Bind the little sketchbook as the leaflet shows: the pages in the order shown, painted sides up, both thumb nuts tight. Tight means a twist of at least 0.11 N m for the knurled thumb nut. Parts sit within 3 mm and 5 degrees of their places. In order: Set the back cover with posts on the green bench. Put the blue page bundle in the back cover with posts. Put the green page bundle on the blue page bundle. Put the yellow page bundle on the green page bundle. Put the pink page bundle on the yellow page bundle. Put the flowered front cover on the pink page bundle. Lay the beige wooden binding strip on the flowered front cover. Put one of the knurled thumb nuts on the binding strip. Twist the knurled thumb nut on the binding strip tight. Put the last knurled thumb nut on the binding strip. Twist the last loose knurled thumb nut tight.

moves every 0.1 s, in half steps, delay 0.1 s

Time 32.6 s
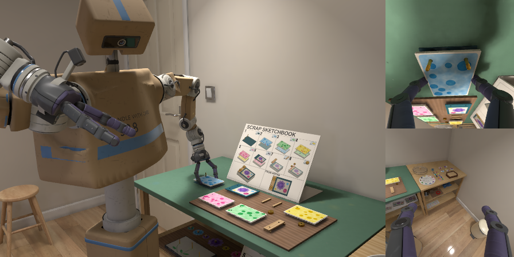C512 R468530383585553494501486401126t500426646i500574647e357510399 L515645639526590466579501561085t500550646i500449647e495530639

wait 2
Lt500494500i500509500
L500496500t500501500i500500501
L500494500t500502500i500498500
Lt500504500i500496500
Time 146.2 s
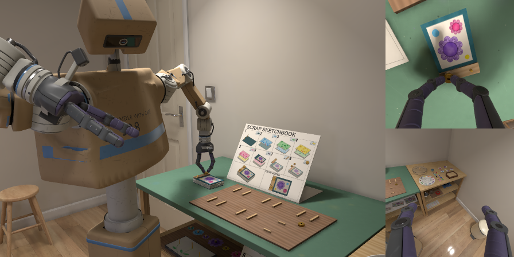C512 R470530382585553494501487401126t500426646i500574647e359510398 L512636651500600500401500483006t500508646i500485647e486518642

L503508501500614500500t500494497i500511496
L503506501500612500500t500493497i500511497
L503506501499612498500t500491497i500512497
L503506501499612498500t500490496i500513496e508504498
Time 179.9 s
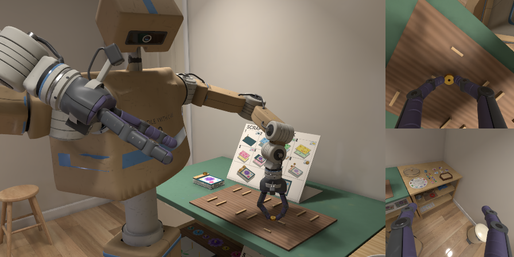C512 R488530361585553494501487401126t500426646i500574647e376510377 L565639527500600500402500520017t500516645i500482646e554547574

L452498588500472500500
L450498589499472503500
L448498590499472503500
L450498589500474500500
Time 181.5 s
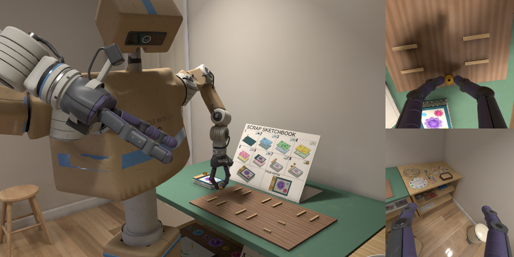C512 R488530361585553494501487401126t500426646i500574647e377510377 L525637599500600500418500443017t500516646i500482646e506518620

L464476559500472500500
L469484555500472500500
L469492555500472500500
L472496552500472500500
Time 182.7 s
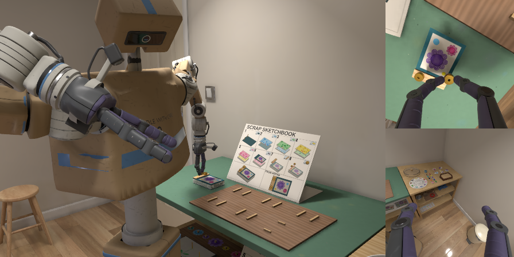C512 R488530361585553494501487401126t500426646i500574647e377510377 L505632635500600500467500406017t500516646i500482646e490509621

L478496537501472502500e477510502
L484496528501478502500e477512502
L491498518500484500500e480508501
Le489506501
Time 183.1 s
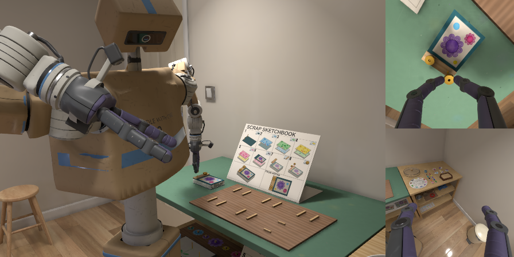C512 R488530361585553494501486401126t500426646i500574647e377510377 L501632642500600500483500401017t500516646i500482646e486511621

L498498501
hold
hold
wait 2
L501496497
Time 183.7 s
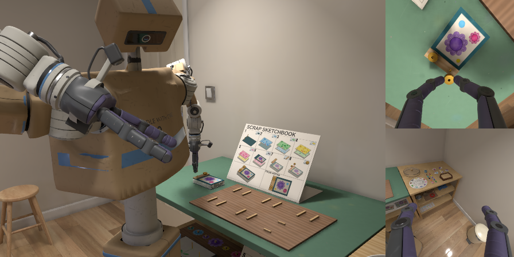C512 R488530361585553494501486401126t500426646i500574647e377510377 L500632643500600500486500401017t500516646i500482646e485512621

L502496495
hold
hold
L502498499
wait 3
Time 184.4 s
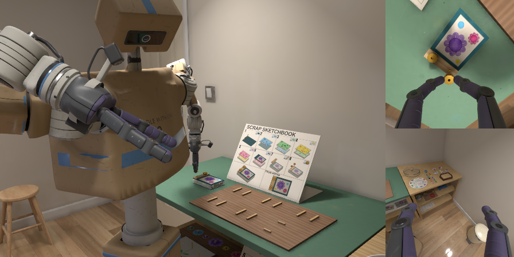C512 R488530361585553494501486401126t500426646i500574647e377510377 L500632643500600500486500401017t500516646i500482646e485512621

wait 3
L502500499500492500500
L504502498500484500500e487512502
L505506497500474500500e470524501
L508510498502468499500e453538500
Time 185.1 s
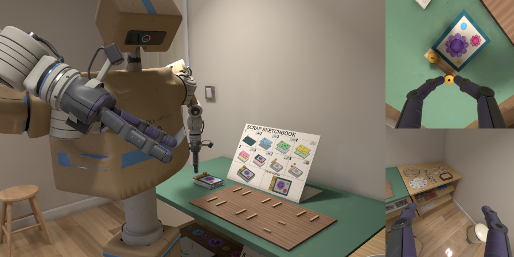C512 R488530361585553494501486401126t500426646i500574647e377510377 L501633643500600500494500400017t500516646i500482646e484513621

L507510497500468500500e448554498
L506510495500472500500e449556496
L503510496501482502500e467546496
L501508497501490502500e487530495
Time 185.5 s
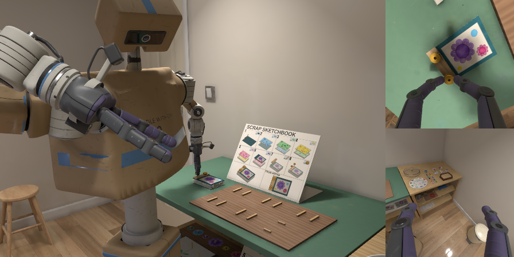C512 R488530361585553494501486401126t500426646i500574647e377510377 L502636642501600500517500401017t500516646i500482646e472525620

L502506499e496518500
L502504499e496516500
L502504499e494514496
L499502498t500494498i500508498e496512500
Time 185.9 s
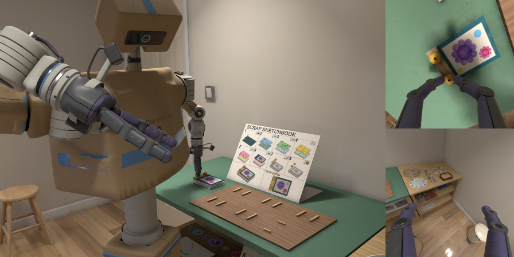C512 R488530361585553494501487401126t500426646i500574647e377510377 L503637642500600500518500402016t500515645i500483646e471528620

hold
hold
L500500500
hold
L500500500500508500500
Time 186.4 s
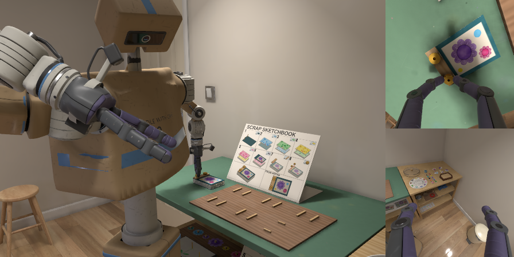C512 R488530361585553494501487401126t500426646i500574647e377510377 L502637642500600500518500402016t500514645i500482647e470529620

L500500500500546500500
L500500500500588500500
L500500500500610500500
L498500501500616500500
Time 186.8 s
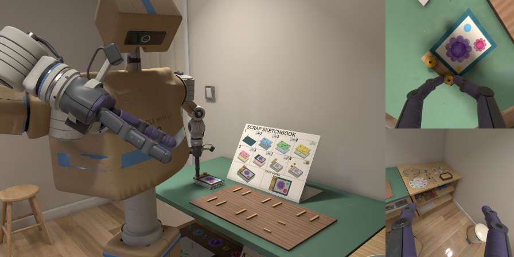C512 R488530361585553494501487401126t500426646i500574647e377510377 L502637642500600500477500403016t500515645i500482647e474525621

L500500500500614500500
L500502500500616500500
L501502502500614500500
L501500502500618500500
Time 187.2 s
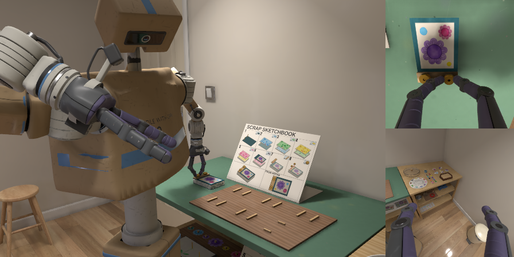C512 R488530361585553494501487401126t500426646i500574647e377510377 L502638642500600500420500441016t500515645i500482647e478521621

L501500502500614500500
L503500501500614500500
L503500501500616500500
L503502501499614498500
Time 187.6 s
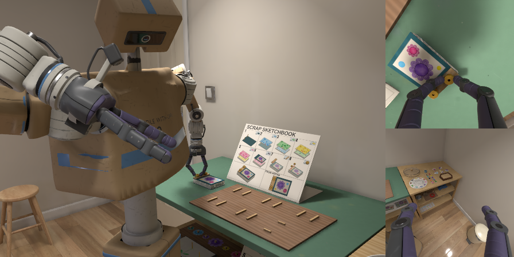C512 R488530361585553494501486401126t500426646i500574647e377510377 L502637642499600500405499530016t500515645i500482647e488516622

L502502499499614498500
L502500499500616500500
L504500498500614500500
L504500498498614501500
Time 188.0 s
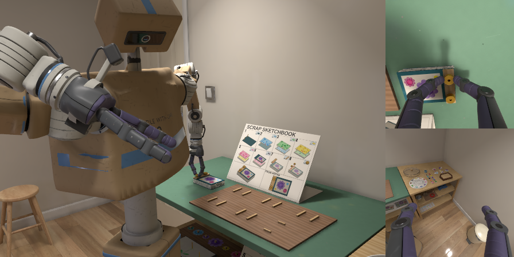C512 R488530361585553494501486401126t500426646i500574647e377510377 L502638643500600500447500585016t500515645i500482647e493515621

L504500498498614501500
L504502498500616500500i500510496e525502497
L503502496499616498500
L503500496497616499500
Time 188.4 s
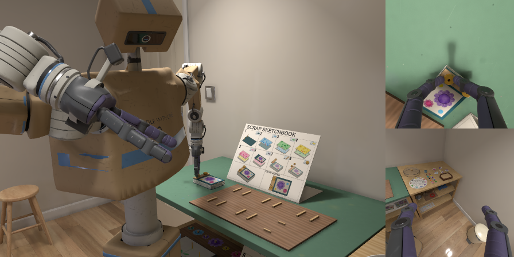C512 R488530361585553494501486401126t500426646i500574647e377510377 L502638643499600501536500593016t500515645i500482647e501515621

L503500496498614501500
L503502496500616500500
L502500495500614500500
L502500495498614501500
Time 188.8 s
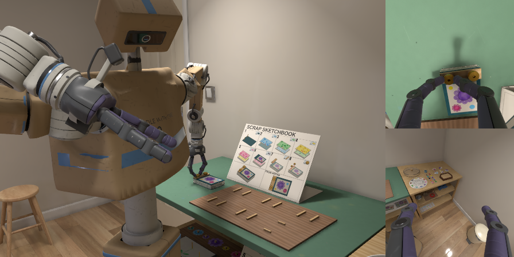C512 R488530361585553494501486401126t500426646i500574647e377510377 L502638643500600501593500537016t500515645i500482647e506515619

L500500496498614501500
L500502496497614499500
L500502496499614498500e510506497
L498500496500614500500
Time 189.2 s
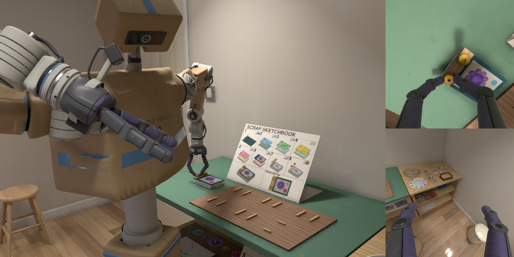C512 R488530361585553494501486401126t500426646i500574647e377510377 L503638643500600500595500468016t500515645i500482647e509516619

L498500496500616500500
L498500496498608501500t500496499i500507498
L498500496498570501500t500499500i500502500
Lt500501500i500499500
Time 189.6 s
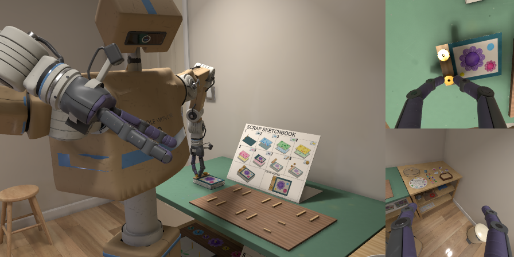C512 R488530361585553494501487401126t500426646i500574647e377510377 L503638642500600500543500410016t500515645i500482646e511517618

L499500498500506500500t500503500i500497500
hold
Li500498500
Lt500502500i500499500
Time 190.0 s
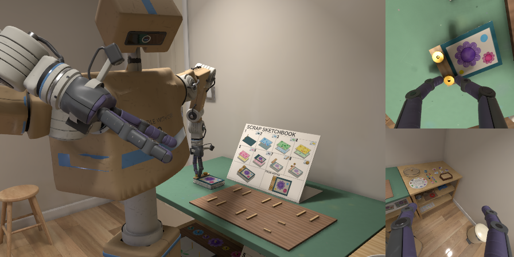C512 R488530361585553494501486401126t500426646i500574647e377510377 L503638642500600500531500405023t500518646i500479647e512517618

Lt500503500
L499496498
L499490498i500501500
L499482498500492500500
L499486498500454500500
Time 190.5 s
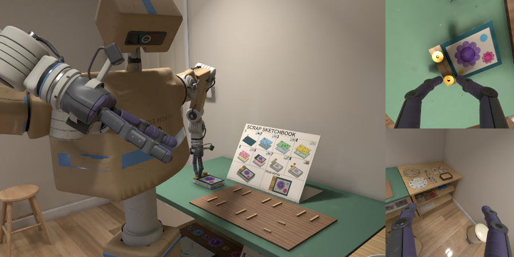C512 R488530361585553494501486401126t500426646i500574647e377510377 L503637642500600500531500405026t500521646i500479647e512517618

L500492500500414500500e484488503
L498496501500392500500
L500498500500388500500
L499498498500388500500
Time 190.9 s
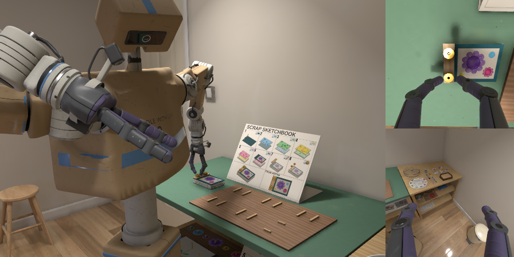C512 R488530361585553494501486401126t500426646i500574647e377510377 L503636642500600500580500440025t500521646i500479647e508514619

L499498498500386500500
L499498498500386500500
L500498500500386500500e476496505
L500498500501388502500
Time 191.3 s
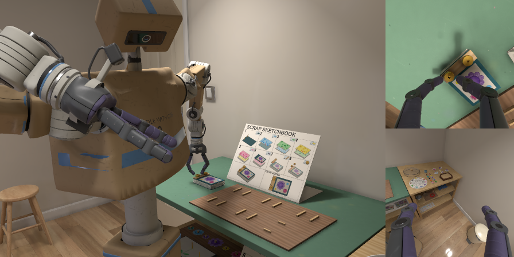C512 R488530361585553494501486401126t500426646i500574647e377510377 L503636642500600500598500519025t500521646i500479647e505513620

L499496498501388502500
L499496498500386500500
L500498500500388500500
L500498500500388500500e467502505
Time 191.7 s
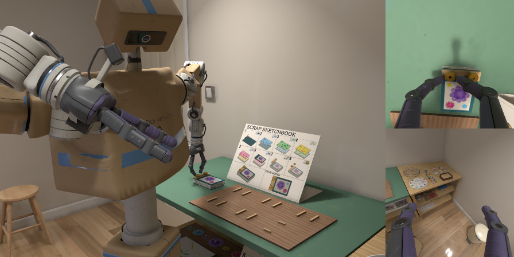C512 R488530361585553494501486401126t500426646i500574647e377510377 L502636642500600500554500584025t500521646i500479647e500513620

L500498500501386502500
L499498498500386500500
L502498499500386500500
L500496500500388500500
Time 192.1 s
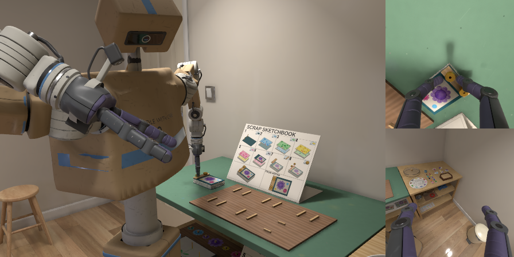C512 R488530361585553494501486401126t500426646i500574647e377510377 L502636642500600500484500599025t500521646i500479647e494513621

L499496498500388500500
L499498498500388500500
L502498499500386500500
L502498499500386500500e462516500
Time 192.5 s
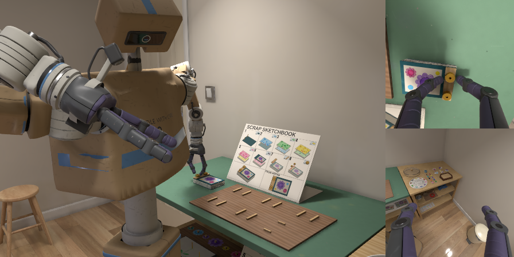C512 R488530361585553494501486401126t500426646i500574647e377510377 L502636642500600500417500556025t500521646i500479647e488515622

L500498500500386500500
L499498498500386500500
L500496500500388500500
L500496500500386500500
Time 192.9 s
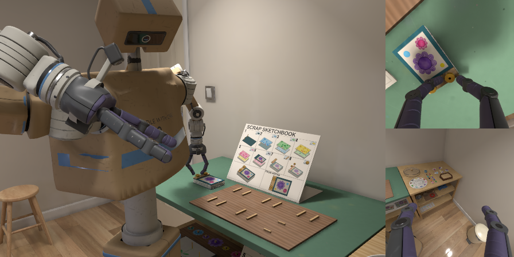C512 R488530361585553494501486401126t500426646i500574647e377510377 L502636642500600500405500468025t500521646i500479647e478519621

L500498500498386501500
L501498497500388500500
L501498497500388500500
L499498498500386500500
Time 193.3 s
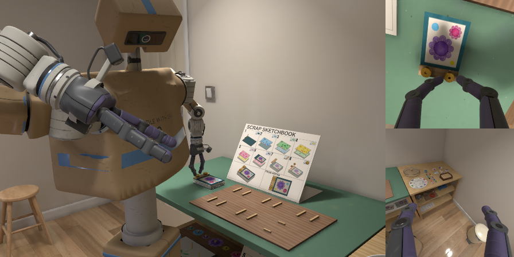C512 R488530361585553494501486401126t500426646i500574647e377510377 L502636642501600500459500409025t500521646i500479647e472524620

L500498500500394500500
L500498500501434502500
hold
L502498499500496500500
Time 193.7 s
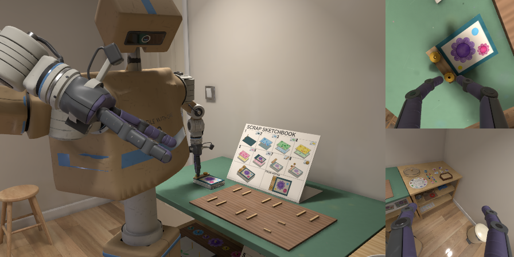C512 R488530361585553494501486401126t500426646i500574647e377510377 L502636642500600500516500401025t500521646i500479647e469528620

L502498499500500500500
Lt500496501i500505500
L502500499
L504500500t500495500i500506500
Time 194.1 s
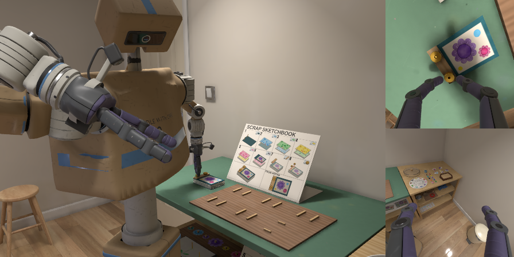C512 R488530361585553494501486401126t500426646i500574647e377510377 L502636642500600500518500402023t500520646i500480647e470528620

L504500500t500494500i500506500
Lt500494500i500506500
Lt500495500i500500499
L500500500t500495498i500509497
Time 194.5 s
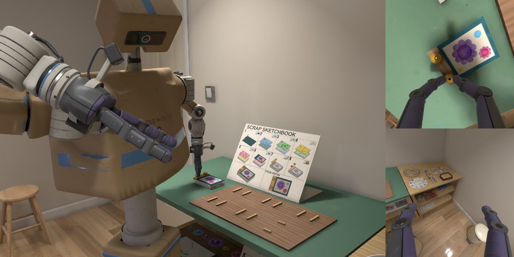C512 R488530361585553494501486401126t500426646i500574647e377510377 L503636643500600500518500402012t500514647i500485647e470529620

L500504500t500493496i500513495
L500506500500508500500t500492496i500514495
L501508497500546500500i500513495
L501506497500586500500t500492497i500514495
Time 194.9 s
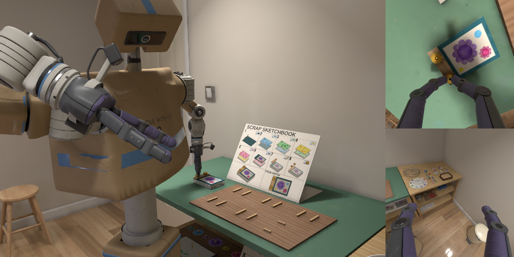C512 R488530361585553494501487401126t500426646i500574647e377510377 L503636643500600500513500401006t500510645i500488646e471528620

L501506497498610501500i500516494
L500506500498616501500t500491496i500517493
L500506500498614501500
L500508500500614500500t500489495i500519492
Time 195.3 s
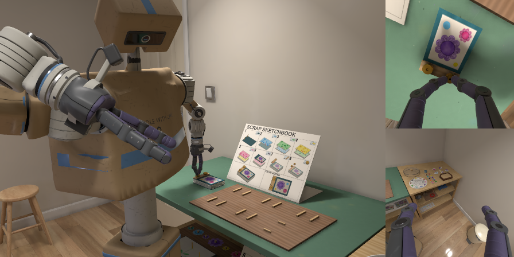C512 R488530361585553494501487401126t500426646i500574647e377510377 L503636643500600500449500414006t500511645i500488646e475524621

L500508500500616500500
L501506502500614500500t500487494i500521490
L501508502500614500500
L501508502500614500500t500485493i500523489
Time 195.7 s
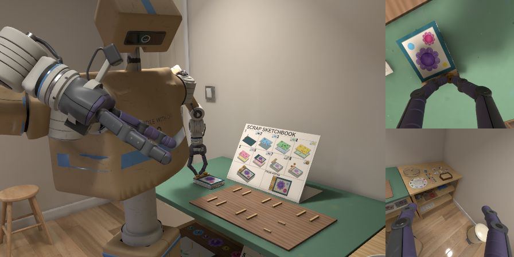C512 R488530361585553494501487401126t500426646i500574647e377510377 L503636642500600500402500479006t500511645i500489646e482519622

L502506504500616500500t500484493i500524488
L502508504500616500500t500483492i500525487
L504508505500616500500i500526486
L503508501500616500500t500482491i500527485e530498499
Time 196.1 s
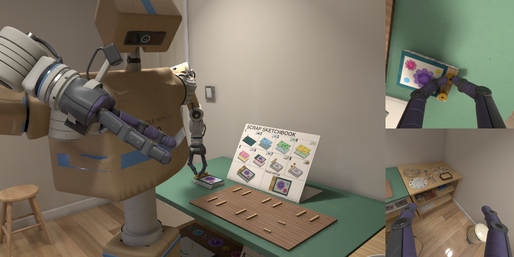C512 R488530361585553494501487401126t500426646i500574647e377510377 L502636642500600500417500556006t500511645i500489646e489516622

L504508500500616500500t500481491i500528485
L504508500500616500500t500480490i500529484
L506508499500616500500i500530483
L506508499499614498500
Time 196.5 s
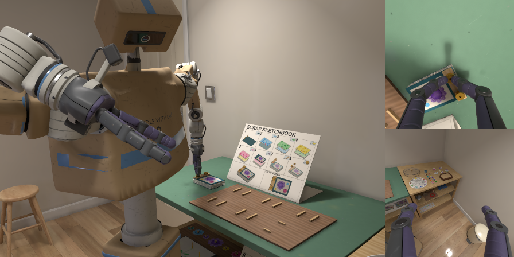C512 R488530361585553494501487401126t500426646i500574647e377510377 L502636643499600500495500600006t500511645i500489646e497514621

L506508499499616498500
L507508497500614500500
L507508497500614500500
L509508496497616499500
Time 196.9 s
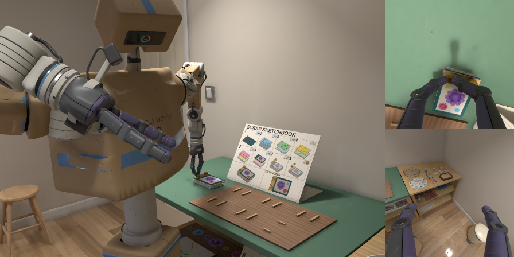C512 R488530361585553494501487401126t500426646i500574647e377510377 L502636643499600501569500572006t500511645i500489646e503514620

L508508494497616499500e521510497
L507508492498614501500e519512498
L505508493498616501500e521512497
L505508493497616499500e521514497
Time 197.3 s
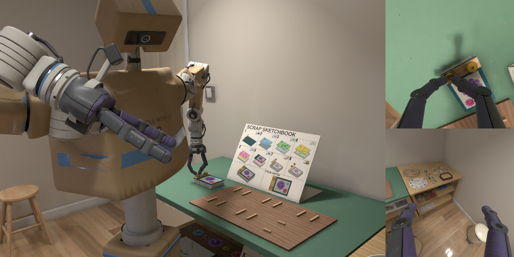C512 R488530361585553494501487401126t500426646i500574647e377510377 L502636644499600501600501498006t500511645i500489646e507515619

L505508491497614499500e514512497
L505508491498614501500
L502508490498616501500
L500506491497606499500i500530483
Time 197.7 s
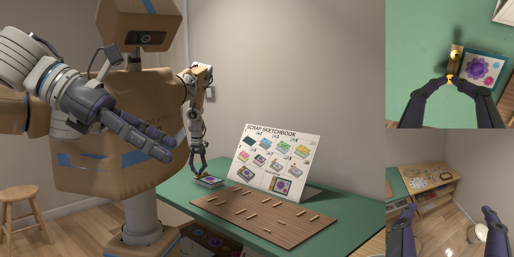C512 R488530361585553494501486401126t500426646i500574647e377510377 L503637644500600501567501426006t500511645i500489646e510515618

L500500491497570499500t500487494i500522489
L501492493498520501500t500500499i500505497
L501490497498460501500t500509501i500492500
L500492500500414500500t500511501i500490501
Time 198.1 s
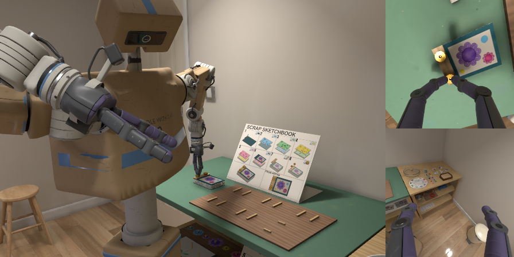C512 R488530361585553494501486401126t500426646i500574647e377510377 L503636643500600500533500406006t500511645i500489646e511515618

L499496498500390500500i500489502
L499498498500388500500t500503500i500495501e482494504
L500498500500386500500
L500498500500386500500
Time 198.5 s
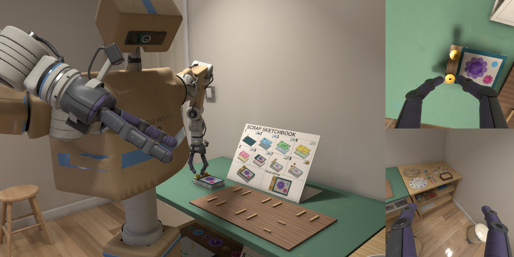C512 R488530361585553494501487401126t500426646i500574647e377510377 L503636643500600500586500449025t500521646i500480647e508514619

L499498498500386500500
L499498498500386500500e476496505
L499496498500386500500
L499498498500388500500
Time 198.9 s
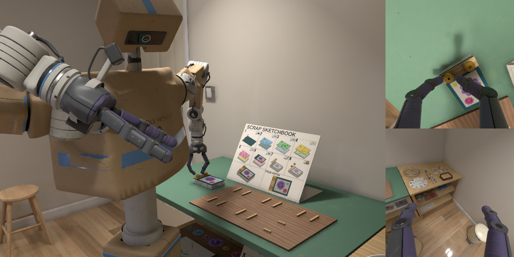C512 R488530361585553494501486401126t500426646i500574647e377510377 L503636643500600500596500529025t500521646i500480647e504513620

L500498500501388502500
L502498499501388502500
L502496499500386500500e467500505
L499498498500388500500
